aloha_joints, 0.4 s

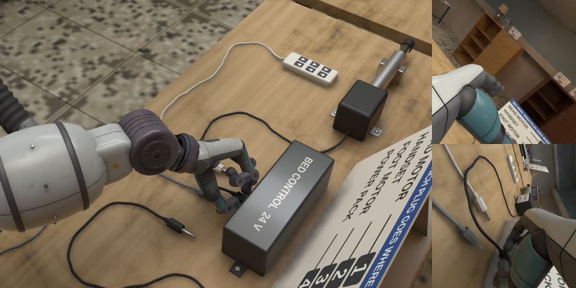R joints 128 33 -92 98 76 -38 -33, 853 67 43, 62 5 -78, -5 100 2, 9, tips 26 37 134, 27 76 136, 8 56 78. L joints 78 70 9 143 57 -84 127, 588 316 420, 76 -61 -22, -63 -77 -2, 119, tips 21 13 152, 30 -130 154, 6 -130 154. Torso joints 276. Camera 1165 -461 871, -39 54 -74, 79 62 3
[1.354, 1.227, 0.161, 2.502, 0.987, -1.458, 2.224, 1.00, 0.021, 0.013, 0.152, 0.030, -0.130, 0.154, 0.006, -0.130, 0.154, 2.228, 0.580, -1.611, 1.716, 1.330, -0.655, -0.576, 0.07, 0.026, 0.037, 0.134, 0.027, 0.076, 0.136, 0.008, 0.056, 0.078, 0.276]

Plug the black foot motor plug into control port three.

[1.355, 1.227, 0.161, 2.502, 0.987, -1.458, 2.224, 1.00, 0.021, 0.013, 0.152, 0.030, -0.130, 0.154, 0.006, -0.130, 0.154, 2.228, 0.580, -1.612, 1.717, 1.327, -0.654, -0.575, 0.06, 0.025, 0.039, 0.133, 0.027, 0.078, 0.135, 0.009, 0.055, 0.086, 0.276]
